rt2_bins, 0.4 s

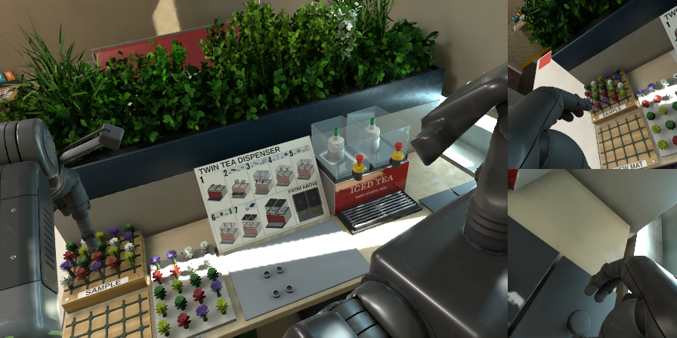R 283 -685 869, 0 0 -100, 98 -21 0, 46, tips 15 16 124, 24 77 125, 6 77 125, -10 40 66, -21 39 59. L 376 462 1314, 0 0 -100, -100 0 0, 96, tips 15 12 123, 21 -106 124, 4 -106 125, -13 -107 122, -28 -104 102. Base. Camera -143 393 1670, 74 -36 -56, -51 -85 -13

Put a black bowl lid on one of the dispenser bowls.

0 126 123 113 128 128 128 133 128 128 128 128 128 128 128 128 128 128 128 128 128 128 128 128 128 128 128 128 128 0 128 128 128 128 128 128 128 128 128 128 128 128 128 128 128 128 128 128
